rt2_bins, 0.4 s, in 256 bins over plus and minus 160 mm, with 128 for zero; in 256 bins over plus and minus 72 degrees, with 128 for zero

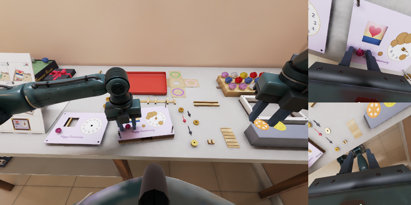R 335 -291 180, 1 0 -100, -34 -94 0, 36. L 408 100 41, 0 0 -100, 15 -99 0, 36. Base. Head 0 44. Camera 111 0 457, 72 0 -69, 0 -100 0

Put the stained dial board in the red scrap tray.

0 128 128 128 128 128 128 171 128 128 128 128 128 128 199 128 128 128 128 128
